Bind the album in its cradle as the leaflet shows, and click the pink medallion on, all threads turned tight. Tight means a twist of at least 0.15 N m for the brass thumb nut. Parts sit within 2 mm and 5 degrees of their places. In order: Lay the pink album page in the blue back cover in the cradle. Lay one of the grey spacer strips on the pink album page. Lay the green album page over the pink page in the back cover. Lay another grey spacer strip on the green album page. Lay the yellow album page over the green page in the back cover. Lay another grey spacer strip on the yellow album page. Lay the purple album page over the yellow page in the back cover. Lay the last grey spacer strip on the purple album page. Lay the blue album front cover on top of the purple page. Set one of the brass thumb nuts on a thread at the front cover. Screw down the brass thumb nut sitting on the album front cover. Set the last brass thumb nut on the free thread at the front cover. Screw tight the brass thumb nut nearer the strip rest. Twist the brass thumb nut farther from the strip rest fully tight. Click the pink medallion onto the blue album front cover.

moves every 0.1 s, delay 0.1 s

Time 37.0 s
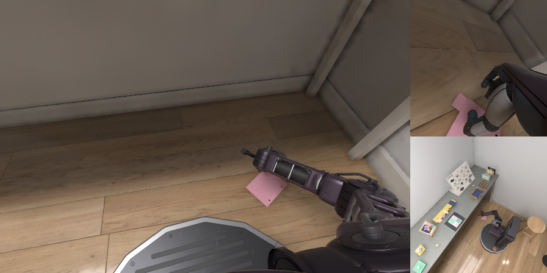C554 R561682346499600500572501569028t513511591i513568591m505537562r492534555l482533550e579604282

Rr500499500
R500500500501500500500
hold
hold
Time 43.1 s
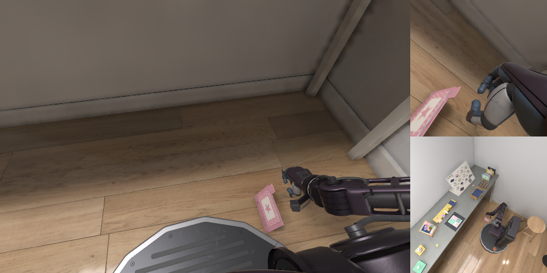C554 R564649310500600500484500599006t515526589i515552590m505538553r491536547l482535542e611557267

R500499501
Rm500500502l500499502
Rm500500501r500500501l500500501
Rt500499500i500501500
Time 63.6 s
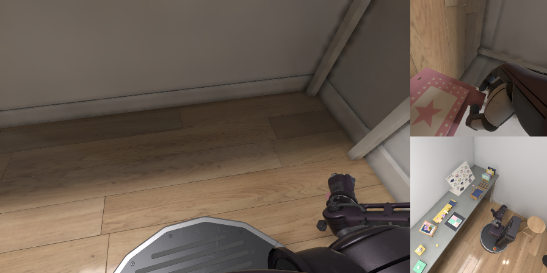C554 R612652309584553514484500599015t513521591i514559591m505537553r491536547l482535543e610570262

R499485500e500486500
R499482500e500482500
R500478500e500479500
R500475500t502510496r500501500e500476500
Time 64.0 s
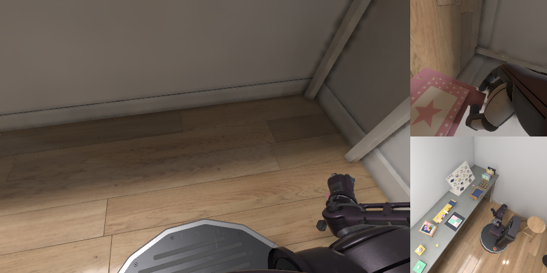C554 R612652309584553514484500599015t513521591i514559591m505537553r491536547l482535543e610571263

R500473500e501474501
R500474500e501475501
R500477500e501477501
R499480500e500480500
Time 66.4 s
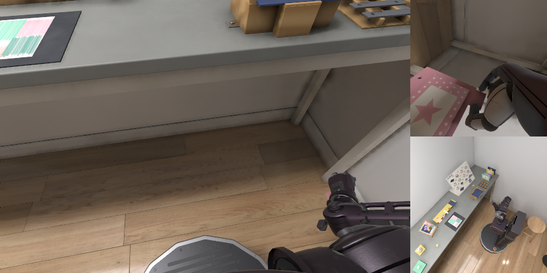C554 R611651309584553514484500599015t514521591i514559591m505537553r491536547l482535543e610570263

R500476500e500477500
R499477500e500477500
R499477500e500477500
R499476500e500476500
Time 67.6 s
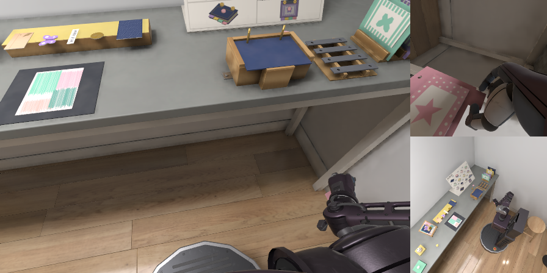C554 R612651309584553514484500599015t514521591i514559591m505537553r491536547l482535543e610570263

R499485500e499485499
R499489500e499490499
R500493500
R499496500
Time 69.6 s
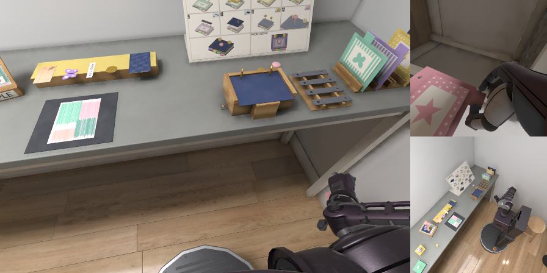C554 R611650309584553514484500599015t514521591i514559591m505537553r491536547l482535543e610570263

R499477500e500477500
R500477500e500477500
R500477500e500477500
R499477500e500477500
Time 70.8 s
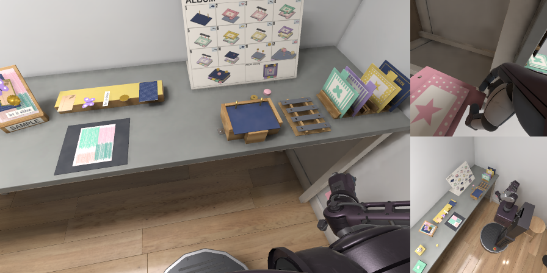C554 R611650309584553514484500599015t514521591i514559591m505537553r491536547l482535543e610569263

R499476500e500477500
R499478500e500478500
R499477500e500477500
R499476500e500476500
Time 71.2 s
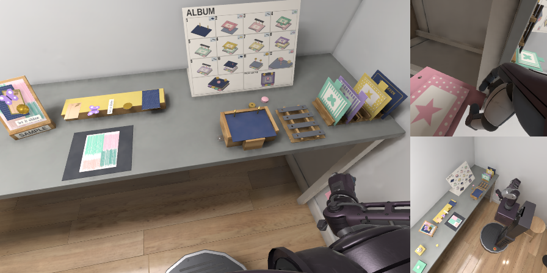C554 R611650309584553514484500599015t514521591i514559591m505537553r491536547l482535543e610570263

R499475500e500475500
R499476500t499509496i502490496e500476500
R499476500e500476500
R499475500e501475500
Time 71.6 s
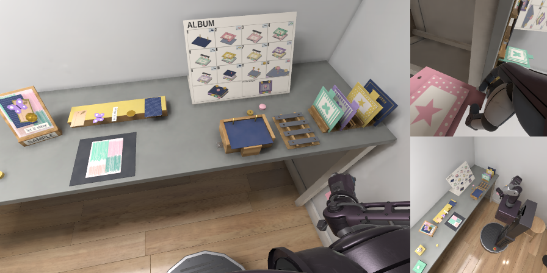C554 R611650309584553514484500599015t513521591i514559591m505537553r491536547l482535543e610570263

R499478500e501478500
R499482500e500482500
R500482501e500481500
R499480501e500480499
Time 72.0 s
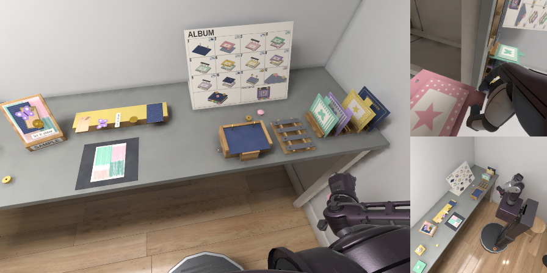C554 R611650309584553514484500599015t512521591i515558591m505537553r491536547l482535543e610569263

R499478500e500478499
R499477499e500477500
R499476500e500476500
R499477500e500476500
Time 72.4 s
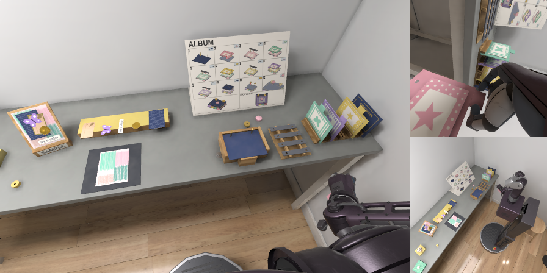C554 R611650309584553514484500599015t512521591i515558591m505537553r491536547l482535543e610570263

R499477500e500476500
R499477500e500477500
R499480500e500480499
R499484500e499484498
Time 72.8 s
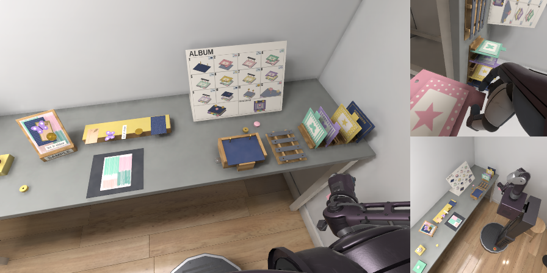C554 R611651309584553514484500599015t512521591i515558591m505537553r491536547l482535543e610570263

R499487500t502510496e499487499
R499490500e500490500
R498494500e501494499
Re501496500
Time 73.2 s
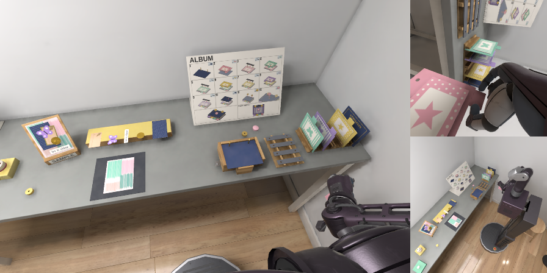C554 R611652309584553514484500599015t513521591i515558591m505537553r491536547l482535543e610570262

hold
hold
R500498501
R502493507
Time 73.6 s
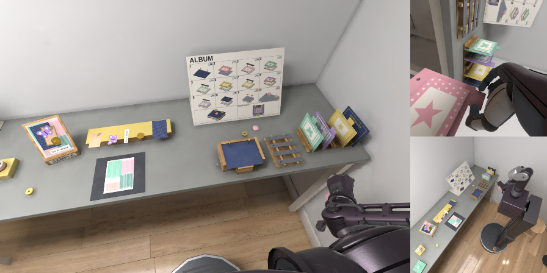C554 R611652309584553514484500599015t513521591i515558591m505537553r491536547l482535543e610570262

R504487515
R506482523
R508479527499501501500
R509477529
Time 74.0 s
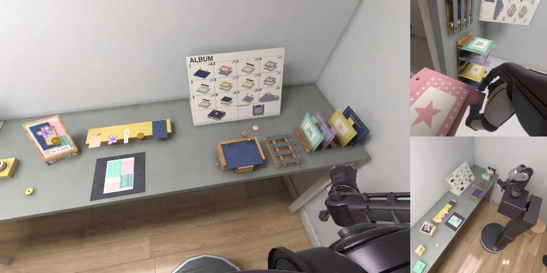C554 R614647316584553514484500599015t513521591i515558591m505537553r491536547l482535543e610566264

R508477529500501500500
R508477529
R508477529500501500500
R509476529
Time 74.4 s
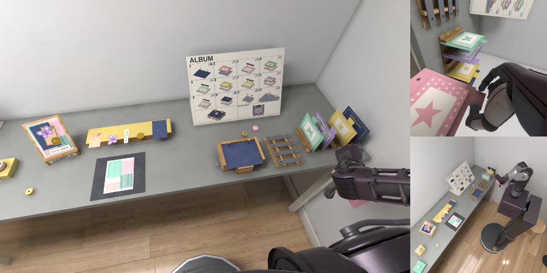C554 R618638328584554512485500599015t513521591i515558591m505537553r491536547l482535543e610560267

R509476529
R508477528500500501500
R509477529
R509477529500501500500
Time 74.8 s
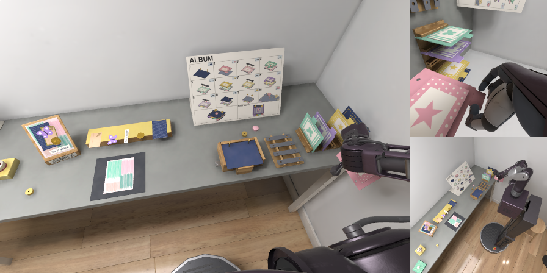C554 R622628340583554511486500599015t513521591i515558591m505537553r491536547l482535543e610556268

R508477529
R508477528
R508478527500501501500
R507481523
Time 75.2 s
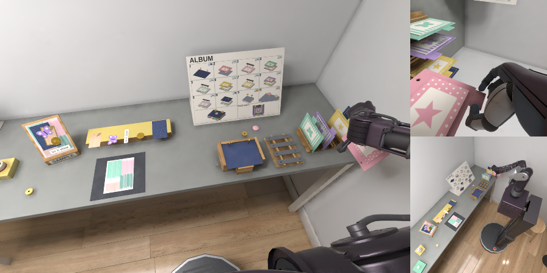C554 R626619352583554510488501599015t513521591i515558591m505537553r491536547l482535543e610557270

R505485518
R502492510
hold
hold
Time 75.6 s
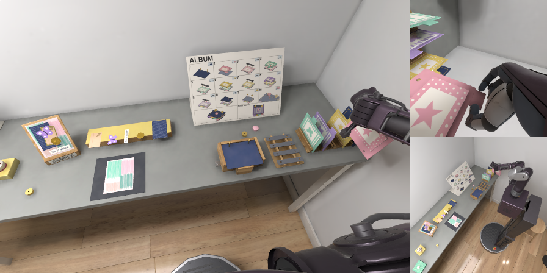C554 R629614358583555509488501599015t513521591i515558591m505537553r491536547l482535543e609560271

hold
R499499499
hold
R498499499
hold
R498499499
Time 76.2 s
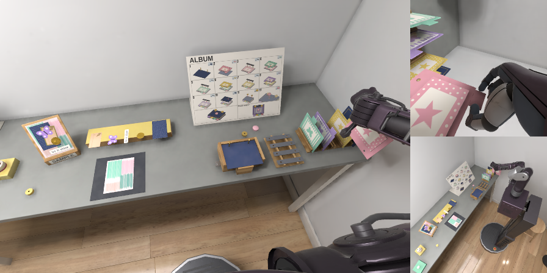C554 R628614358583555510488500599015t513521591i515558591m505537553r491536547l482535543e609560271

hold
hold
R499499499 B501499500
B508495502
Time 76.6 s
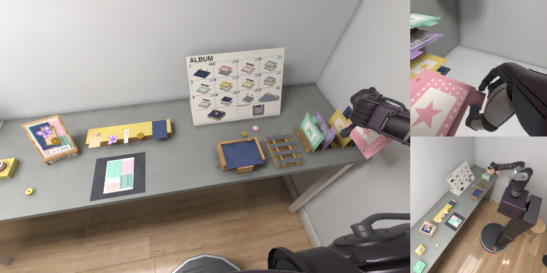C554 R628614358583555510488500599015t513521591i515558591m505537553r491536547l482535543e609560271

B520487506
B533478510
B541472513
B543471513
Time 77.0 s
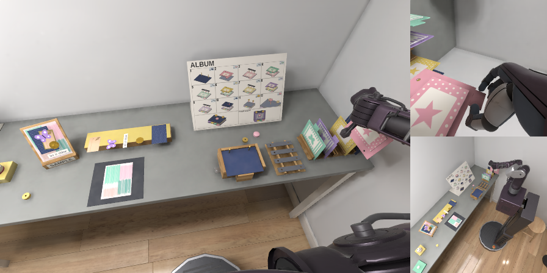C554 R629614359583555510488500599015t513521591i515558591m505537553r491536547l482535543e609561270

B538474512
Rt502510497 B527482508
B513492504
hold
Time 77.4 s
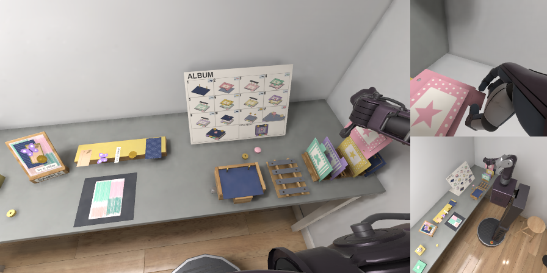C554 R627615357583555509488501599015t514520591i515558591m505537553r491536547l482535543e608560267

hold
hold
hold
hold
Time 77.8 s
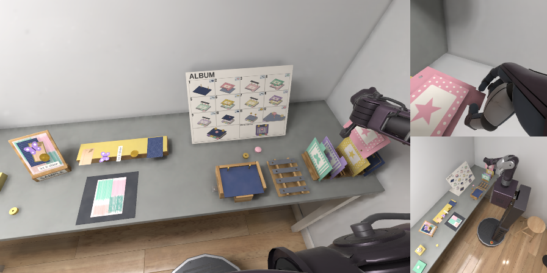C554 R628613358583555510488500599015t515521591i515558591m505537553r491536547l482535543e610560272

hold
hold
hold
hold
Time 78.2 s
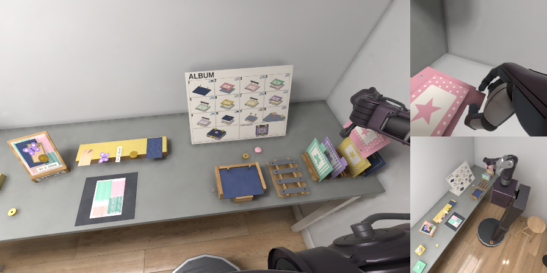C554 R628614358583555510488501599015t515521591i515558591m505537553r491536547l482535543e609560271

hold
R499507500499501498500
R498514500497501496500
R498519500497501496500
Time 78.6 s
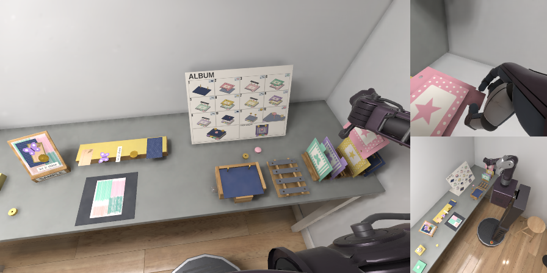C554 R628616358584554508489502599015t515521591i515558591m505537553r491536547l482535543e609561271

R498520501497501496500
R498521500
R499521500
R499522499500500499500
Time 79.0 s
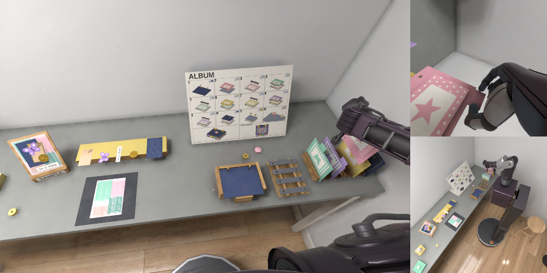C554 R628624358586551506490506599015t515521591i515558591m505537553r491536547l482535543e606570273

R499522499
R499521499
R499521499t499510496
R498521499
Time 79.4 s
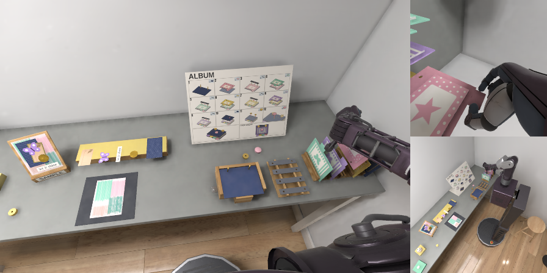C554 R628634358587550505490506599015t515521591i515558591m505537553r491536547l482535543e604577274

R498520500
R499518500
R499515499
R499509499
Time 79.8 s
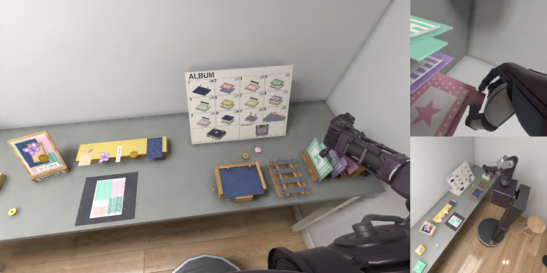C554 R628642358586550505490506599015t514521591i515558591m505537553r491536547l482535543e600583275

hold
hold
hold
R499502500
R499506500501500500500
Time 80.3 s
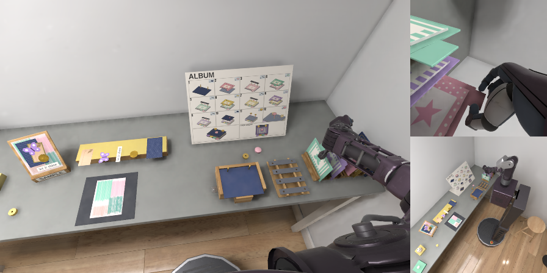C554 R628644358586550506490506599015t514521591i515558591m505537553r491536547l482535543e599585275

R499508500
R499508500501500500500
R499508500501500500500
R499507500
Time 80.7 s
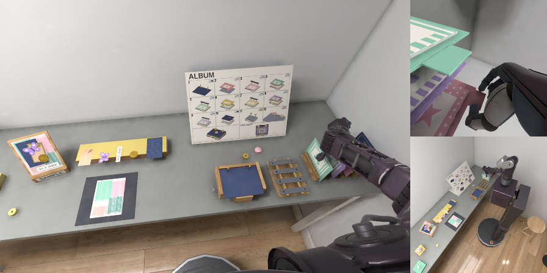C554 R628647358586550506490504599015t514521591i515558591m505537553r491536547l482535543e598587275

R499503499501500500500
hold
hold
hold
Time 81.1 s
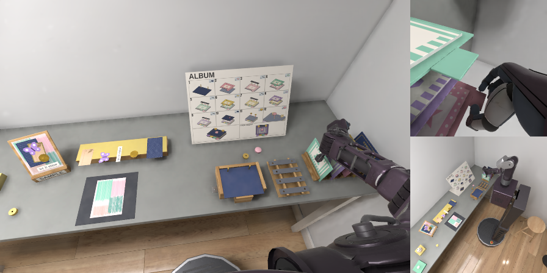C554 R628648358586550507490503599015t513520591i515558591m505537553r491536547l482535543e597589275

R499499500
R499498500
R500497500500501500500
R501497500500502500500
hold
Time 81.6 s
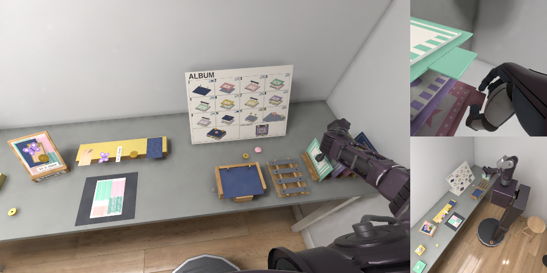C554 R628648358586550506491503600015t513520591i515558591m505537553r491536547l482535543e597588275

hold
R499500499
R499502499
R499503499
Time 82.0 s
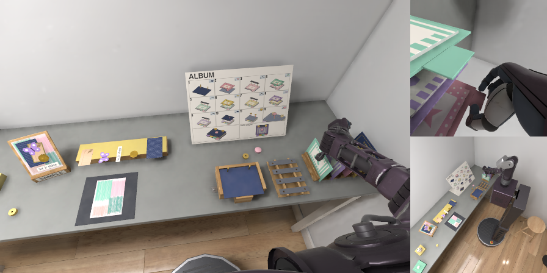C554 R629648358586550505492503600015t513520591i515558591m505537553r491536547l482535543e597589275

R499503500
R499504500
R499505500t503510496
hold
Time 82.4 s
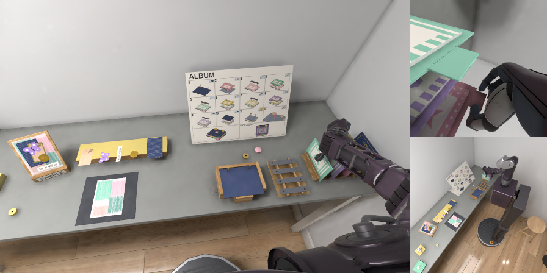C554 R629649359586550505492503600015t513520591i515558591m505537553r491536547l482535543e596590276

hold
hold
hold
R499499499
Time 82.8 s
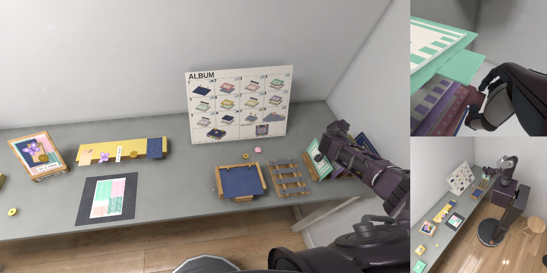C554 R629650358586550505492503600015t515520591i515558591m505537553r491536547l482535543e596590276

R499501499
R499503499
R499504499
R498504500
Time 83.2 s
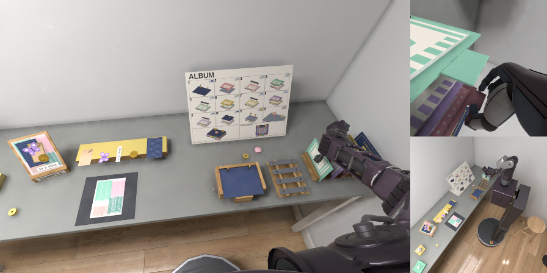C554 R629651358586550505492503600015t515520591i515558591m505537553r491536547l482535543e595590276

R498503500
hold
R500500499
hold
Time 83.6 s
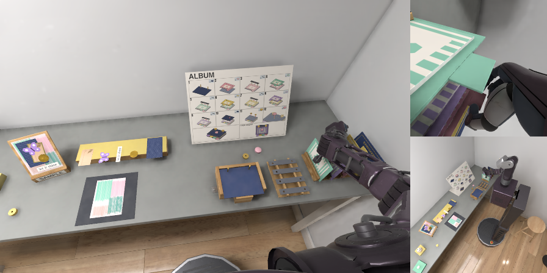C554 R629652358586550505492503600015t514520591i515558591m505537553r491536547l482535543e594591276

hold
R499500499
Rt500508497i500493498
Rt500503499i500498499
Rt500499500i500501500
Rt500496500i500503500
Rt500494500i500505500
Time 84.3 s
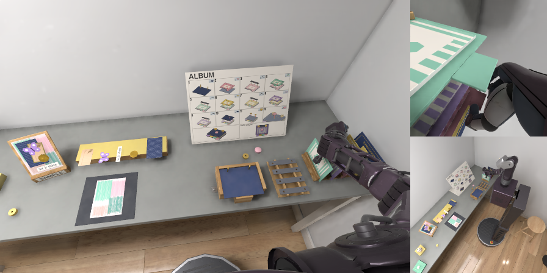C554 R629652358586550505492503600016t514519591i515559591m505537553r491536547l482535543e594592276

Ri499506500m500499504r500498502l500500501
Ri499504500m500500505r500499502l501498503
Rm500500506r500498505l501498505
Rm500500505r500499503l500499502
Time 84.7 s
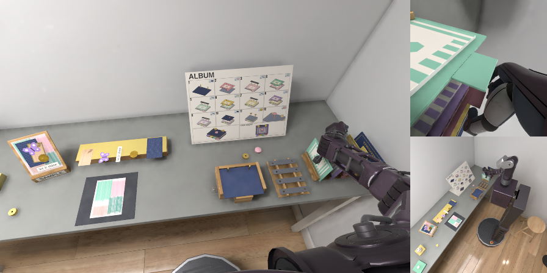C554 R629652358586550505492503600024t514515591i514564591m505537557r491535550l482533546e594592276

Rm500500504l500500501
R499498500m500500503r500500502l500500501
R499496500
R499495499
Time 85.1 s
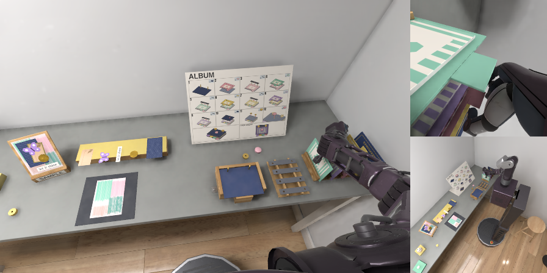C554 R629652358586550505492503600024t514514591i514565591m505537562r491534552l482533547e594592276

Rr500500502l500500501
Rl500500501
Rl501500501
Rr500500501l501500501
R499498500
R499494500l500500501
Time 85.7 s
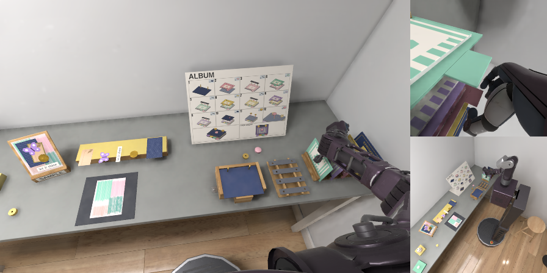C554 R629651358586550505492503600024t514514591i514565591m505537562r491534555l482533549e595591276

R499488500
R499484499
R499481499
R499476499
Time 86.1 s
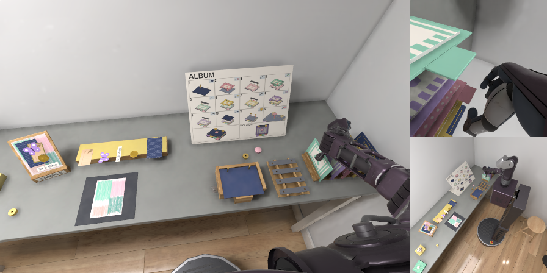C554 R629647358586550505492503600024t514514591i514565591m505537562r491534555l482533550e597588275

R499471499
R499475499
R499482500
R499490500
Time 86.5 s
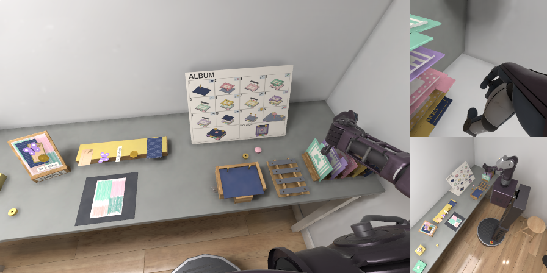C554 R629637358586550505492503600024t514514591i514565591m505537562r491534555l482533550e602581274

R499496500
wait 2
Ri500501502m500500501
Rt500496506i500506508m499500510
Rt501488512i502515513m499511529
